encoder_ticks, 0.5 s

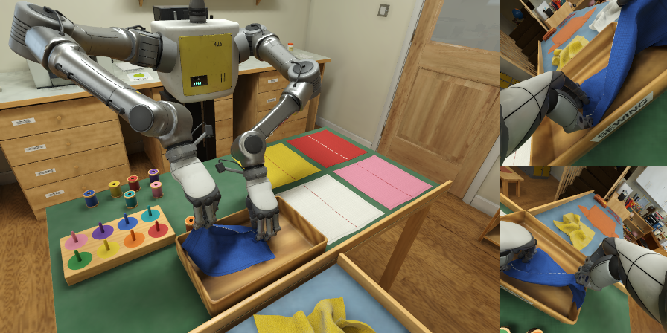R joints 94 69 -106 87 -99 38 -135, 713 -303 903, 0 0 -100, 100 4 0, 0, tips 18 45 134, 25 50 134, 8 54 135, -11 51 131. L joints 85 12 -98 75 48 -60 92, 707 -152 784, -1 0 -100, -99 14 1, 27, tips 15 -29 134, 25 -72 136, 7 -72 135, -11 -73 131. Torso joints 645. Base. Camera 1156 -494 1360, -69 47 -55, 55 84 4
3122,2829,847,3035,921,2480,513,0,18,45,134,25,50,134,8,54,135,-11,51,131,3012,2182,936,2905,2594,1370,3098,27,15,-29,134,25,-72,136,7,-72,135,-11,-73,131,645,0,0,2048

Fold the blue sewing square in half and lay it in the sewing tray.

3121,2828,847,3033,922,2479,511,0,23,85,111,18,29,123,5,40,128,-11,52,131,3007,2179,935,2900,2591,1373,3098,27,15,-29,135,24,-73,136,7,-72,135,-11,-72,131,645,0,0,2048
